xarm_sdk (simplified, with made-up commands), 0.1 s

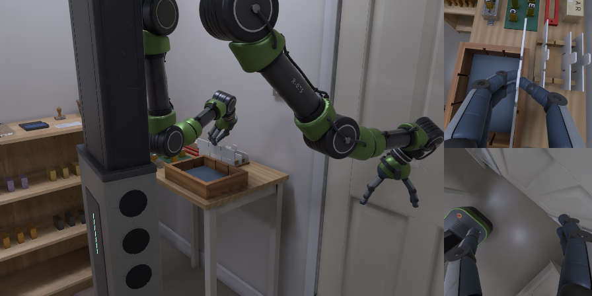R 652 -212 117, 13 10 -99, 78 -63 4, 126, tips 0 -75 146, 12 74 147, -12 74 147. L 456 499 157, -14 52 -84, 98 18 -5, 0, tips 0 8 144, 12 -7 146, -12 -7 146. Base. Camera -355 -880 639, 50 81 -31, 85 -52 0
right.set_servo_cartesian([651.9, -212.4, 116.5, 177.5, -9.2, 51.7])
right.set_gripper_position(850)
right.move_thumb(0.0, -74.8, 145.6)
right.move_index(11.5, 73.6, 146.7)
right.move_middle(-11.5, 73.6, 146.7)
left.set_servo_cartesian([455.6, 498.7, 157.0, -176.4, -32.2, 98.4])
left.set_gripper_position(0)
left.move_thumb(0.0, 8.2, 144.0)
left.move_index(11.5, -7.1, 146.0)
left.move_middle(-11.5, -6.9, 145.6)
base.move(0.0, 0.0, 0.0)

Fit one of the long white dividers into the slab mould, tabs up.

right.set_servo_cartesian([652.1, -212.2, 116.6, 177.4, -9.3, 51.7])
left.set_servo_cartesian([416.0, 459.0, 154.4, -174.7, -31.9, 98.5])
left.move_thumb(0.0, -8.9, 134.4)
left.move_index(11.5, 7.1, 139.0)
left.move_middle(-11.5, 6.3, 139.1)
